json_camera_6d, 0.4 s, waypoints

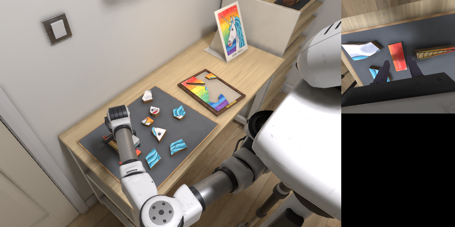R -168 158 915, 0 67 74, -79 -45 41, 47. Base. Camera 842, 0 -67 -74
{"arm": {"position": [-0.168, 0.158, 0.915], "rotation": [-0.611, 0.588, -0.530, -0.791, -0.454, 0.410], "gripper": 0.047}, "base": [0.000, 0.000, 0.000]}

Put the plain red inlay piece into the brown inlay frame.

{"arm": {"position": [-0.172, 0.163, 0.914], "rotation": [-0.606, 0.585, -0.540, -0.796, -0.451, 0.404], "gripper": 0.047}, "base": [0.000, 0.000, 0.000]}
